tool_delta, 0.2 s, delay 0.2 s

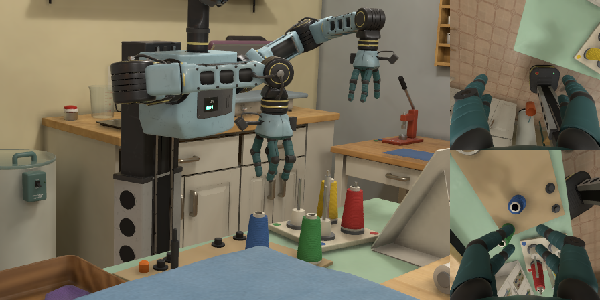R 114 329 1474, 1 100 0, -40 0 92, 34, tips 18 -25 131, 19 26 131, -19 25 131, -19 -25 131. L 417 208 2009, 0 100 0, -49 0 -87, 112, tips 19 66 131, 19 -66 131, -19 -66 131, -19 66 131. Base. Camera 524, 1 19 98, 100 -3 0

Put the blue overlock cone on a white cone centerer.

R542475554500501502501t500500500i500501500m500500500r500500500 L500500500500500500500 B500500500
